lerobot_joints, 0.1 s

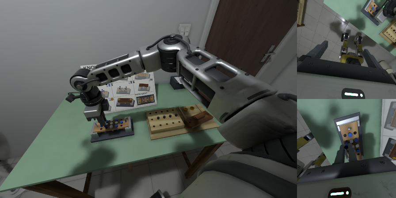R joints 101 12 -110 83 -77 74 -2, 465 -14 109, 0 0 -100, 94 -35 0, 13. L joints 153 40 -110 107 -39 100 -117, 304 156 407, 0 0 -100, 0 -100 0, 110. Torso joints 387. Base. Head -31 39. Camera 113 -44 471, 67 -40 -63, -52 -86 0
{"right_j1.pos": 101.1, "right_j2.pos": 11.8, "right_j3.pos": -109.7, "right_j4.pos": 83.4, "right_j5.pos": -76.9, "right_j6.pos": 74.3, "right_j7.pos": -1.8, "right_grip.pos": 11, "left_j1.pos": 153.4, "left_j2.pos": 40.3, "left_j3.pos": -110.1, "left_j4.pos": 107.3, "left_j5.pos": -39.0, "left_j6.pos": 99.7, "left_j7.pos": -117.2, "left_grip.pos": 100, "t1.pos": 387.2, "forward.pos": 0.0, "left.pos": 0.0, "turn_left.pos": 0.0, "pan.pos": -31.0, "tilt.pos": 39.0}

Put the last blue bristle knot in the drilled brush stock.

{"right_j1.pos": 100.8, "right_j2.pos": 11.9, "right_j3.pos": -109.9, "right_j4.pos": 83.6, "right_j5.pos": -77.2, "right_j6.pos": 74.0, "right_j7.pos": -1.8, "right_grip.pos": 0, "left_j1.pos": 153.4, "left_j2.pos": 40.2, "left_j3.pos": -110.1, "left_j4.pos": 107.2, "left_j5.pos": -39.0, "left_j6.pos": 99.7, "left_j7.pos": -117.2, "left_grip.pos": 100, "t1.pos": 387.2, "forward.pos": -0.2, "left.pos": 0.0, "turn_left.pos": 0.0, "pan.pos": -31.0, "tilt.pos": 39.0}
